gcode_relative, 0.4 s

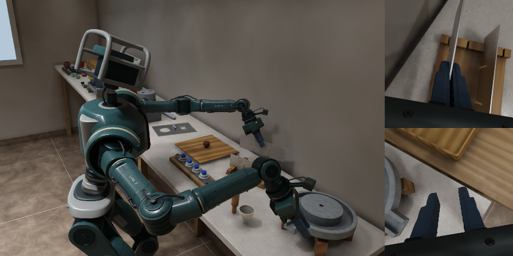R 586 -511 194, 56 -23 -79, -39 -92 -1, 27. L 695 136 135, 42 -43 -80, -71 -70 -1, 2. Base. Camera 168 -1152 777, 13 91 -39, 99 -13 4

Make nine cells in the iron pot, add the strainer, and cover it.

T2 G91 G1 X-17.3 Y12.6 Z66.3 A-0.3 B0.4 C0.5 S0.0
